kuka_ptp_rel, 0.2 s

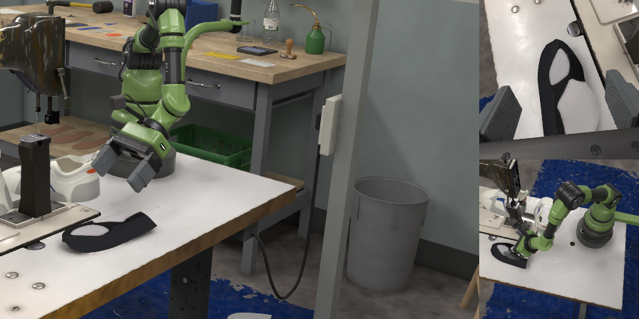R joints 39 52 109 -115 50 -38, 214 -327 879, -13 -75 -65, -99 16 1, 94. Camera 1136 -1422 1389, -49 82 -31, 84 54 8

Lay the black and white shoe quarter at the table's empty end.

PTP_REL {A1 1.61, A2 2.23, A3 -2.58, A4 -1.07, A5 -0.71, A6 -0.13}
